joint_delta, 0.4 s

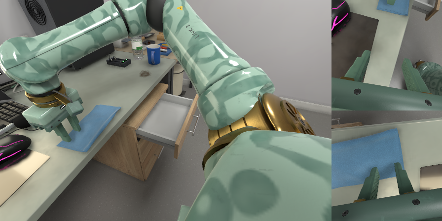R joints -30 139 54 105 132 -83 70, 601 -226 774, 7 0 -100, -14 99 -1, 30. L joints 114 27 -74 105 -108 82 -29, 567 -32 835, 6 -58 -81, -99 -11 0, 60. Torso joints 59. Camera 247 -78 1090, 28 -70 -65, -93 -38 0

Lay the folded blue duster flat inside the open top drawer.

R479499491508465531501500
